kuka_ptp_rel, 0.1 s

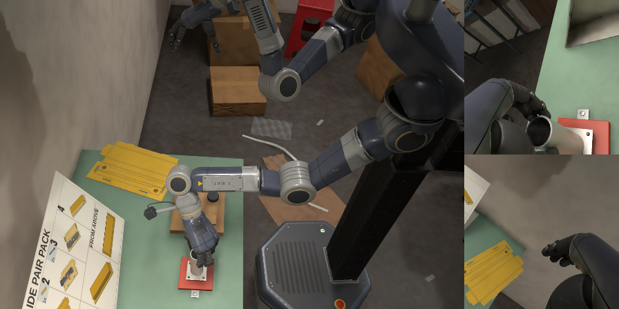R joints -34 75 27 91 -41 -116 -17, 542 -117 519, 0 0 -100, 100 0 0, 96, tips 15 -12 123, 21 106 124, 4 106 125, -13 107 122, -28 104 102. L joints -3 45 0 40 -31 -106 121, 538 288 121, 0 0 -100, 51 -86 0, 31, tips 15 -24 124, 24 -70 125, 6 -70 125, -10 -40 65, -21 -39 59. Torso joints 739. Base. Camera 546 842 1173, -9 -66 -75, -100 6 7

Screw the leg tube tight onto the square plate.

L: PTP_REL {A1 0.60, A2 -3.43, A3 -2.11, A4 5.54, A5 -0.55, A6 2.01, A7 -6.87}
L: GRIP(15.0)
L: SET_thumb({thumb_x -0.7, thumb_y 1.2, thumb_z 0.5})
L: SET_ring({ring_x 0.0, ring_y 0.0, ring_z -1.1})
